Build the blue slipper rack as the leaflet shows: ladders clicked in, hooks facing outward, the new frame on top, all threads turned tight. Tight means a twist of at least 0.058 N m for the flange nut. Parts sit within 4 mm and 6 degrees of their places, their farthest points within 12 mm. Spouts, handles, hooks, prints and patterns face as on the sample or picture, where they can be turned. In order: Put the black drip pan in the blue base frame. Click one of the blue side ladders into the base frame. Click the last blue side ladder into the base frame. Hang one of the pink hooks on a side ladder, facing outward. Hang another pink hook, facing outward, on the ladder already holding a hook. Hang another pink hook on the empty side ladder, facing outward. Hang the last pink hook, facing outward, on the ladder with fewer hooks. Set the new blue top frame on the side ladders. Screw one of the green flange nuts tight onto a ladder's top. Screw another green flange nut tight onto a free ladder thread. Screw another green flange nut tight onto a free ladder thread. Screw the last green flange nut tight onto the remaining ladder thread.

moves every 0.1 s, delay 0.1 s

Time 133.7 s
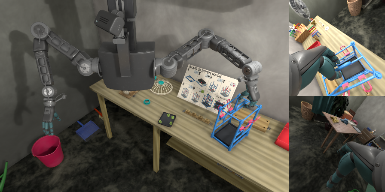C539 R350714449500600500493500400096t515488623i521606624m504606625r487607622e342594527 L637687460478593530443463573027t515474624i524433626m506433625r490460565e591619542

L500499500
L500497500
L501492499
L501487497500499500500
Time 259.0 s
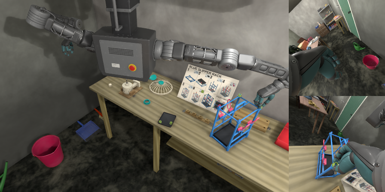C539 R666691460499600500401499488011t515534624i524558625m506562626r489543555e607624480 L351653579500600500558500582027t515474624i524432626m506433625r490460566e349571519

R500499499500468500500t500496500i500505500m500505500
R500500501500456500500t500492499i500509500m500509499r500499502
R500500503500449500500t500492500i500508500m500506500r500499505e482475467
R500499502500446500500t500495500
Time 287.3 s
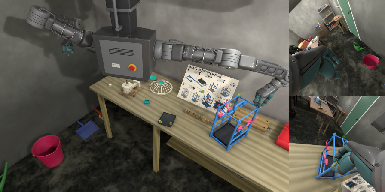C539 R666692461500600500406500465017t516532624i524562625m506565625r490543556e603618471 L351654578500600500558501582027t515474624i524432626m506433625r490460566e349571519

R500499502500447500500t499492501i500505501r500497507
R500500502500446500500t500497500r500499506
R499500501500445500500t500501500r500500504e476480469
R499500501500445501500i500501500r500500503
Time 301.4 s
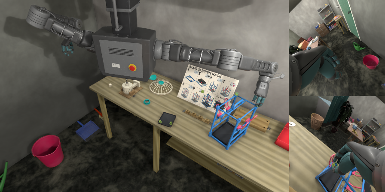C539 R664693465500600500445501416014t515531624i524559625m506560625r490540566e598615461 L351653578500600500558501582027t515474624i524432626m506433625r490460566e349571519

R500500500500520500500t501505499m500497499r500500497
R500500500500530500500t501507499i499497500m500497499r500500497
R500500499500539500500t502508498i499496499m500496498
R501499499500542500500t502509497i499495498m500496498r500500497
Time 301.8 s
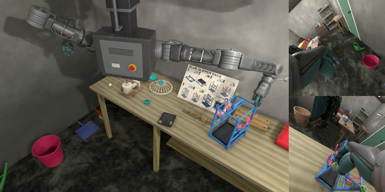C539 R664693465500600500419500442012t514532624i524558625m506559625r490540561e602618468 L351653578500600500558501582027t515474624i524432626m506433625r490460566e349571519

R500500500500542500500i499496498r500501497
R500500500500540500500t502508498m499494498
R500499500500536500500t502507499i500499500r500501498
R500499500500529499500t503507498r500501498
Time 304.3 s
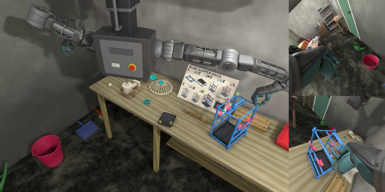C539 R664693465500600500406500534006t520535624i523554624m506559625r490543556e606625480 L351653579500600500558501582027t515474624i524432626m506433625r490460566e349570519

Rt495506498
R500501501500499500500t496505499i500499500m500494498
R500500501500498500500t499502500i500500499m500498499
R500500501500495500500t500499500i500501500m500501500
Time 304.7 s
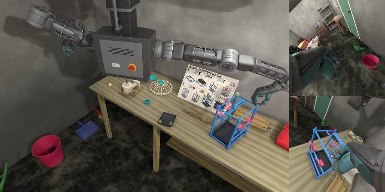C539 R664693465500600500406500533007t519534624i523553624m505559625r490543556e606625480 L351653578500600500558501582027t515474624i524432626m506433625r490460566e349570519

R499500500500490500500t500497500i500504500m500503500
R499499500500487500500t499495500i500506501m500505500
R500498500500491500500t497492500i500510501m500508500r500498504
Rt496493500i500509501m501506500r500497506
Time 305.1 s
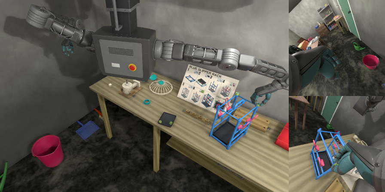C539 R664692465500600500402500518018t519529624i523560625m505564625r490542557e606623478 L351653578500600500558501582027t515474624i524432626m506433625r490460566e349570519

Rt497497500i501507501r500498507
Rt498500500r500500506
Rt499506500i500496500m500495500r500500505
R501501500t499511500i500495500
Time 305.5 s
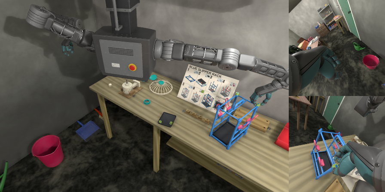C539 R664692465500600500402500518024t516527624i524566625m506566625r490540565e606623478 L351653578500600500558501582027t515474624i524432626m506433625r490460566e349570519

R503501500500501500500t499505500i500495500m500495500r500500501
R503501500500502501500t500498500i500495500m500495500e504518518
R503500502500501500500t500500499i500499500m500499500e503522515
R503499502500501499500t500506498i499499499m500497498r500500499e502516507
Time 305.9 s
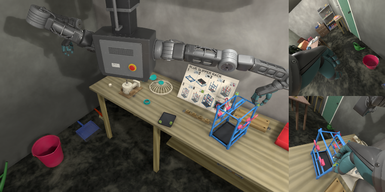C539 R665692465500600500402500520016t515530624i524559625m506562626r490540566e607629484 L351653578500600500558501582027t515474624i524432626m506433625r490460566e349571519

R501500500500502500500t501511498i499498499m500497498r500500497e498508503
R499500500500503500500t500506499i500499499e500503498
R499500501500505500500r500500497
R498501501500512500500r500500497
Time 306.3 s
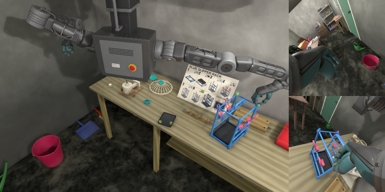C539 R666692466500600500403500525010t516535624i523558624m506561625r490540563e607631484 L351653579500600500558500582027t515474624i524432626m506433625r490460566e349570519

R499501500500520500500e496500492
R500501499500523500500r500500497e495504491
R500501499500523500500r500501498e497502490
R502500498501524500500t500504499i500499500m499496498r500501498
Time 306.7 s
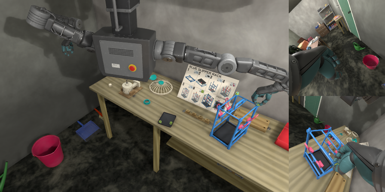C539 R665692465500600500416500554010t515535623i523559624m507562625r490541559e606632480 L351653578500600500558500582027t515474624i524432626m506433625r490460566e349571519

R501501498500523500500t500505499i500498500m499495498r500501498e499472489
R501501500501522500500t500505499r500501498
R501499502501520499500t500503499m500498500r500501498
R500500500500519499500t500501500
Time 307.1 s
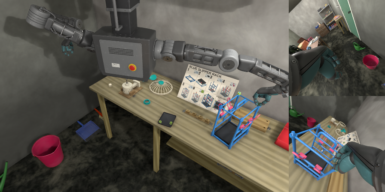C539 R666693465500600500438500579003t516540622i523557624m506559624r490542557e605620475 L351653579500600500558500582027t515474624i524432626m506433625r490460566e349570519

R500499500500513500500
R500500500500506500500r500500501
Rt500501500m500498500
hold
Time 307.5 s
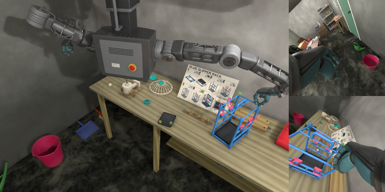C539 R666692465500600500448500586003t516540623i523557624m506559624r490542557e604615472 L351653578500600500558501582027t515474624i524432626m506433625r490460566e349570519

hold
Ri500499500
Rt500499500i500501500m500500499r500500501
Rt499493501i500505501m500504500r500499504
Rt499488502i500510501m500508501r500498507
Rt499488501i500509501m500508501r500498507
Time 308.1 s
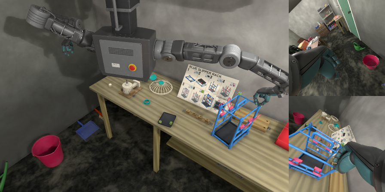C539 R666692465500600500448500585013t515534624i523562625m506562625r490541562e604615472 L351653578500600500558501582027t515474624i524432626m506433625r490460566e349570519

Rt500492501
Rr500500502
hold
hold
R500499500
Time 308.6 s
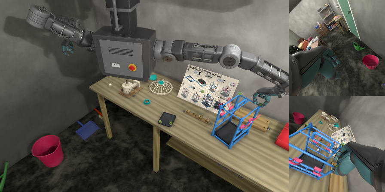C539 R666692465500600500448500585026t515526625i523567625m506567625r490540566e604615472 L351653578500600500558501582027t515474624i524432626m506433625r490460566e349570519

hold
R500497500
R500493500
R500490499
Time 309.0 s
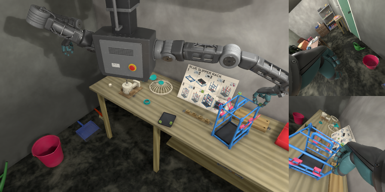C539 R666691465500600500448500585026t515526625i523567625m506567625r490540566e604614472 L351653578500600500558501582027t515474624i524432626m506433625r490460566e349570519

R500489500
R500489500
R500489500
R500492500
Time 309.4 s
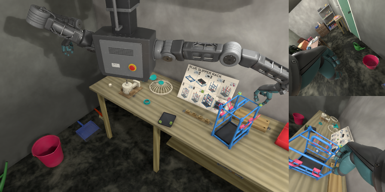C539 R666686465500600500448500585026t515526625i523567625m506567625r490540566e603610471 L351653578500600500558501582027t515474624i524432626m506433625r490460566e349570519

hold
hold
hold
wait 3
R503502501
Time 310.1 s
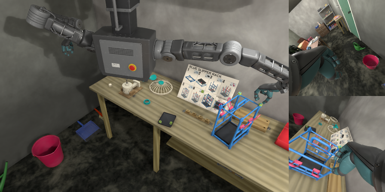C539 R666685465500600500448500585026t515526625i523567625m506567625r490540566e603610471 L351653578500600500558501582027t515474624i524432626m506433625r490460566e349570519

R506504501
R508508501
R509511502
R506512503e506533512
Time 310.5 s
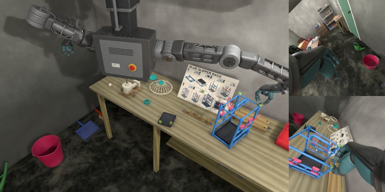C539 R669688466500600500448500586026t515526625i523567625m506567625r490540566e605620475 L351653578500600500558501582027t515474624i524432626m506433625r490460566e349570519

R503511503e502523508
R501509500e499513504
R500506500e500508501
hold
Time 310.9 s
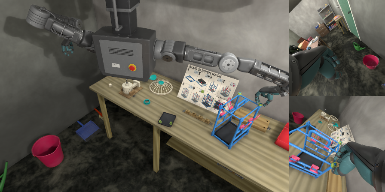C539 R670692466500600500448500585026t515526625i523567625m506567625r490540566e605627477 L351653578500600500558501582027t515474624i524432626m506433625r490460566e349571519

hold
R500500499
hold
Rt500507500i500495500m500494500
Rm500490500
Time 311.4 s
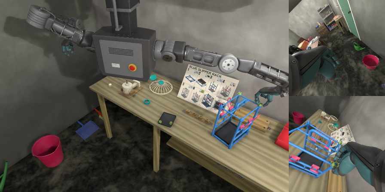C539 R670692466500600500448500585026t515526625i523567625m506567625r490540566e605628477 L351653578500600500558501582027t515474624i524432626m506433625r490460566e349571519

R500501499500501500500t500506500i500495500m500495500e500504499
R501501498500502500500t500505500i500495500m500495500e498505498
R500501497500503500500t500502499i500499499m500498499
R500500498500504500500t500505498i500498499m500496498r500500499
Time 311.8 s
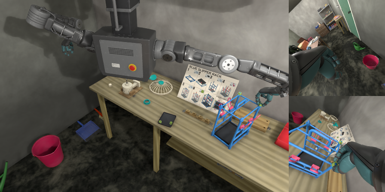C539 R670693466500600500450500586013t515533625i524561626m506560626r490540566e605629476 L351654579500600500558501582027t515474624i524432626m506433625r490460566e349571519

R500500499500506500500t501510496i499497498m500495497r500500497e502484499
R500500499500512500500t501511497i499496499m500495498
R500500500500519500500i499496499m500495498r500500497
R500500500500524500500t502510497r500500497
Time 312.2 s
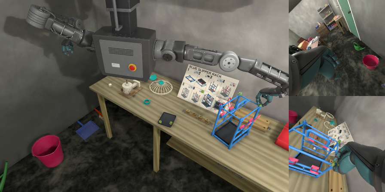C539 R670693465500600500463500593011t514534624i523561625m506559625r490540563e605617475 L351653579500600500558500582027t515474624i524432626m506433625r490460566e349570519

R499500500500528499500
R499500500499532499500i499495499r500500497
R499500500500534500500t504511497m500495498
R499500500500529500500t505511497i499495498r500501497
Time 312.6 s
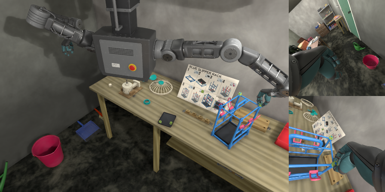C539 R670693466500600500506500600010t512535624i523560625m506559625r490540560e601600471 L351654578500600500558501582027t515474624i524432626m506433625r490460566e349570519

R499500499500521500500t507512496i499494498m500494498
R499500500500512500500r500501498
Rt509512496r500501498
hold
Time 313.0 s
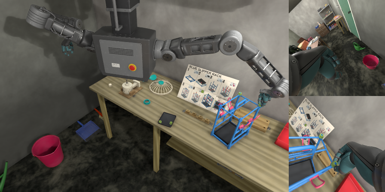C539 R669693465500600500532500595009t511535623i524560625m507558625r490541557e599594470 L351653578500600500558501582027t515474624i524432626m506433625r490460566e349570519

hold
hold
Rt509512497r500501500
hold
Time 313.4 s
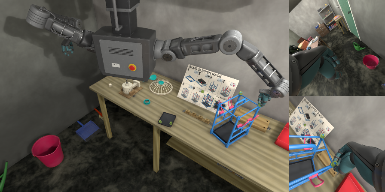C539 R669693466500600500532500595009t512535623i524560625m506558625r490542556e599595470 L351653578500600500558501582027t515474624i524432626m506433625r490460566e349570519

hold
R500500500500498500500t504506498i499497499m500498499
R501499500500496500500t499500500i500499500m500501500r500499500
R501498500500491500500t500498500i500502500m500502500
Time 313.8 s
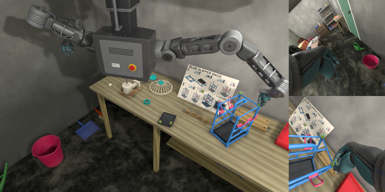C539 R670693466500600500530500595010t513535624i524561625m507558625r490543556e599595470 L351653578500600500558501582027t515474624i524432626m506433625r490460566e349570519

R500498500500487500500t500496500i500504500m500504500
R500499500500491500500t501493500i500507500m500508500r500499502
Rt502494500i500505500r500499505
Ri499502500r500499505
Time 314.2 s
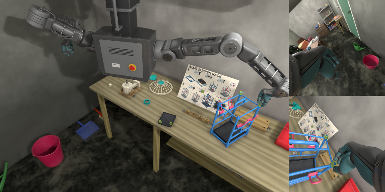C539 R670692466500600500517500599022t513529624i524567625m507564625r490541557e600598471 L351653578500600500558501582027t515474624i524432626m506433625r490460566e349570519

R500500500r500499506
R500500500500498500500r500499505
R500499500500488500500r500500504
R500499500500479500500
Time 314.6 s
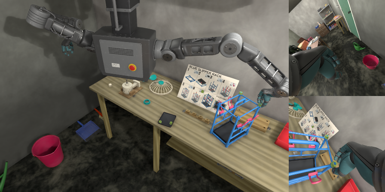C539 R670692466500600500513500599025t514527624i523567625m507567625r490540564e601600471 L351653578500600500558501582027t515474624i524432626m506433625r490460566e349570519

R501499500500479500500
R501499501500482500500
R500498501500480501500
R500498500500477501500
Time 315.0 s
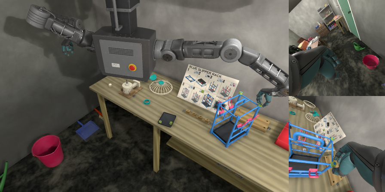C539 R670691466500600500483500599025t514527624i523567625m507567625r490540566e604610473 L351653578500600500558501582027t515474624i524432626m506433625r490460566e349570519

R500496500500485500500
R500492501
R500486499500502500500
R500483500500505500500
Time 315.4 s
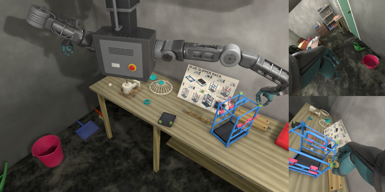C539 R670689466500600500466500594025t514527624i523567625m507567625r490540566e604612474 L351653578500600500558501582027t515474624i524432626m506433625r490460566e349570519

R500482500500510500500
R500483500500514500500
R499483500500516500500
R499483500500516500500
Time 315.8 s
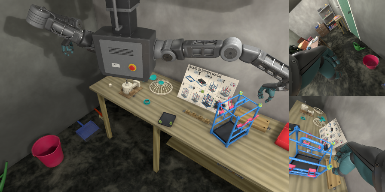C539 R670681466500600500481500598025t514527624i523567625m507567625r490540566e601600472 L351653578500600500558501582027t515474624i524432626m506433625r490460566e349570519

R500483500500516500500
R500484500500516500500
R500484499500515500500
R501486499500512500500
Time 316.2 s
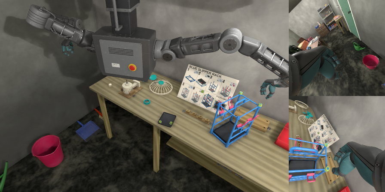C539 R669674466500600500506500600025t514527624i523567625m507567625r490540566e597589471 L351653578500600500558501582027t515474624i524432626m506433625r490460566e349570519

R501489499500508500500
R500492500500505500500
hold
hold
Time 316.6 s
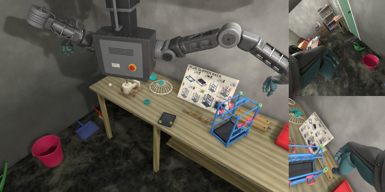C539 R670669466500600500517500599025t514527624i523567625m507567625r490540566e595585471 L351653578500600500558501582027t515474624i524432626m506433625r490460566e349570519

hold
B498501495
B492503482
B484506465
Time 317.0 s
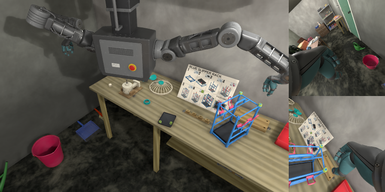C539 R669669463500600500518500598025t514527624i523567625m507567625r490540566e593585467 L351653580500600500559500581027t515474624i524432626m506433625r490460566e348570521

B477509450
B472510441
B471509438
B473507443
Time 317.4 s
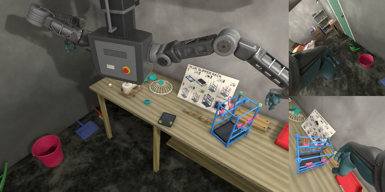C539 R652670424500600500533500595025t514527624i523567625m507567625r490540566e577585437 L356653588500600500570501571027t515474624i524432626m506433625r490460566e344570531

B478504454
B486502471
B495501489
hold
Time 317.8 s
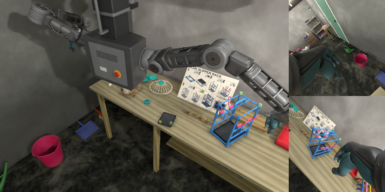C539 R635669394500600500544500590025t514527624i523567625m507567625r490540566e565585421 L361654592499600499578501562027t515474624i524432626m506433625r490460566e343570537

hold
hold
hold
hold
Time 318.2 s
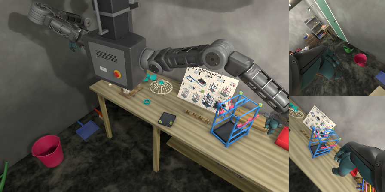C539 R636670396500600500543500590025t514527624i523567625m507567625r490540566e566585421 L361653593500600500578501562027t515474624i524432626m506433625r490460566e343570537

R499500500i500499500
R495500503t501502500m500499500
R490499507500499500500t501507499i500496499m500497499r500500498
R482499512500496500500t501502500i500499500m500499500r500500501
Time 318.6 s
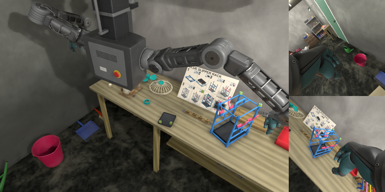C539 R634669397500600500543500590022t515529624i523566625m507566625r490541565e564583422 L361653593500600500578501562027t515474624i524432626m506433625r490460566e343570537

R474502518500494500500t500498500i500501500r500500501
R466506525500492500500t500496501m500501501
R462510530501490500500
R462516532501489501500
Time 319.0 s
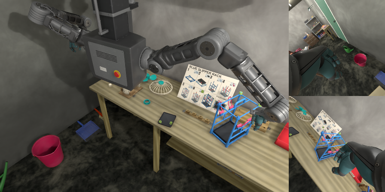C539 R619672406500600500532500595024t515527624i523567625m507566625r490541566e557572424 L361653593500600500578501562027t515474624i524432626m506433625r490460566e343570537

R463520533500488501500
R465524533500486500500
R468528533501486500500
R471531532501486501500
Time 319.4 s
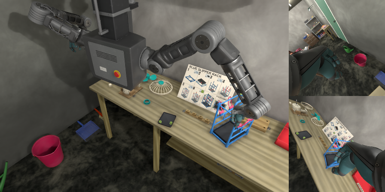C539 R604682420500600500513500599025t515527624i523567625m507566625r490541566e554568424 L361653593500600500578501562027t515474624i524432626m506433625r490460566e343570537

R473532531500485501500
R475534531500485500500
R476535531500485500500
R476535530500484500500
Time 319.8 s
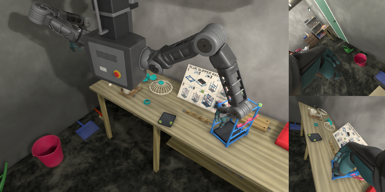C539 R592697433500600500491500600025t515527624i523567625m507566625r490541566e557572423 L361653593500600500578501562027t515474624i524432626m506433625r490460566e343570537

R477535530501484500500
R477535530501484500500
R477535530500484500500
R477534530500484500500
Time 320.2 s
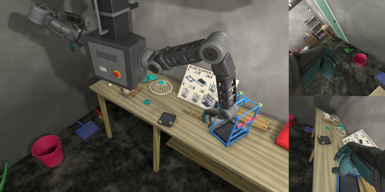C539 R581713446500600500467500594025t515527624i523567625m507566625r490541566e564581423 L361653593500600500578501562027t515474624i524432626m506433625r490460566e343570537

R477533530500484500500
R475533530500484500500
R474533530500484500500
R473531531500485500500
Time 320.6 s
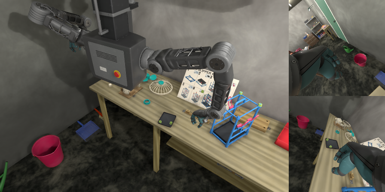C539 R570728458500600500445500583025t515527624i523567625m507566625r490541566e573593424 L361653593500600500578501562027t515474624i524432626m506433625r490460566e343570537

R472529532500485500500
R470526533500485500500
R468523533500486500500
R468518531500487500500
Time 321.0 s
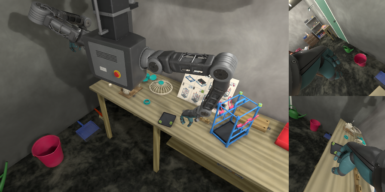C539 R556739472500600500428500569024t515527624i523567625m507566625r490541566e579607429 L361653593499600500578501562027t515474624i524432626m506433625r490460566e343570537

R468514528500488500500
R470511526500489500500
R472507524500491500500
R474505522500492500500
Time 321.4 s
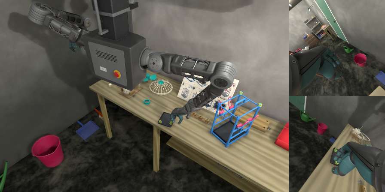C539 R542744483500600500417500556024t515527624i523567625m507566625r490541566e582619431 L361653593499600500578501562027t515474624i524432626m506433625r490460566e343570537

R472504522501492501500
R469503523501491500500
R466503525500491500500
R467505525500492499500
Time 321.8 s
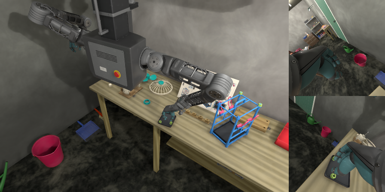C539 R528746492499600500411499545024t515527624i523567625m507566625r490541566e577635426 L361653593500600500578501562027t515474624i524432626m506433625r490460566e343570537

R468506522500493499500
R478509514500495500500
R489512507500497500500
R497509502500498500500
